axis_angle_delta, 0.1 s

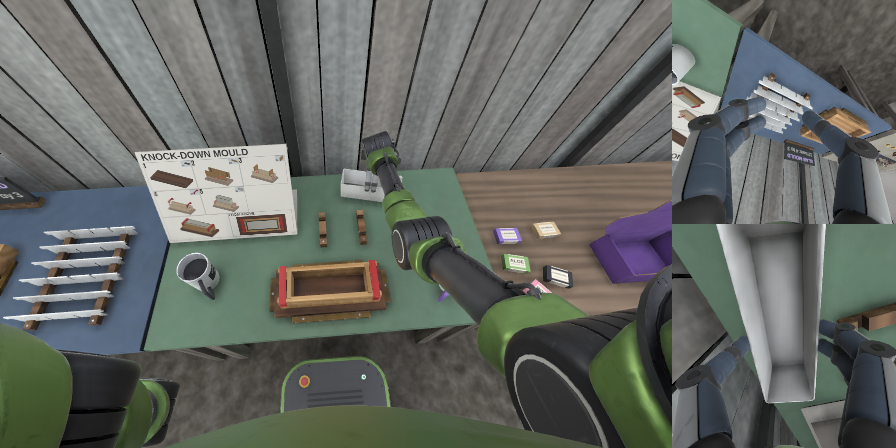R 758 -176 910, 0 0 -100, -98 22 0, 71, tips 0 -45 145, 12 43 147, -12 43 146. L 162 666 1158, 33 17 -93, -47 88 0, 39, tips 0 29 145, 12 -28 147, -12 -27 147. Base. Camera 102 -3 1704, 51 -3 -86, -7 -100 0

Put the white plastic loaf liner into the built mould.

right position: -1.5 0.8 3.3; rotation: -0.13 0.19 0.97 0.5; gripper: 5.6; thumb: 0.0 0.9 0.0; index: 0.0 -0.8 -0.1; middle: 0.0 -0.8 -0.1
left position: 0.0 0.0 0.0; gripper: 4.0; thumb: 0.0 0.0 0.0; index: 0.0 0.0 0.0; middle: 0.0 0.0 0.0
base: 0.0 0.0 0.0
